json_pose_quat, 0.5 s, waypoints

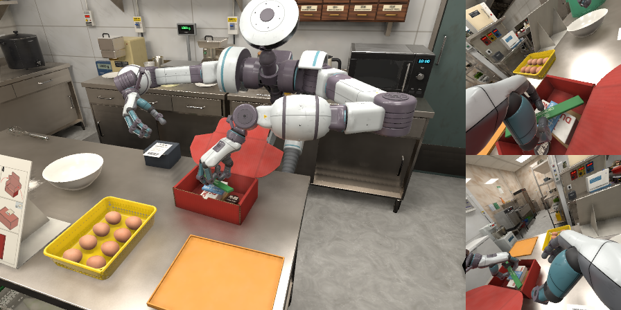R 634 -287 1025, -4 81 -59, 100 2 -3, 72, tips 22 12 153, 30 105 154, 5 104 155. L 703 0 883, 0 0 -100, -84 54 0, 8, tips 25 -37 134, 27 -75 136, 9 -55 79. Base. Camera 1443 409 1464, -79 -37 -49, -41 91 -2
{"right": {"position": [0.634, -0.287, 1.025], "rotation": [0.335, -0.628, -0.632, -0.307], "gripper": 0.072, "thumb": [0.022, 0.012, 0.153], "index": [0.030, 0.105, 0.154], "middle": [0.005, 0.104, 0.155]}, "left": {"position": [0.703, 0.000, 0.883], "rotation": [0.001, 0.481, -0.877, 0.001], "gripper": 0.008, "thumb": [0.025, -0.037, 0.134], "index": [0.027, -0.075, 0.136], "middle": [0.009, -0.055, 0.079]}, "base": [0.000, 0.000, 0.000]}

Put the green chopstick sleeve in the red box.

{"right": {"middle": [0.006, 0.105, 0.155]}, "left": {"position": [0.705, 0.001, 0.863], "gripper": 0.000, "thumb": [0.025, -0.043, 0.131], "index": [0.028, -0.069, 0.133]}}
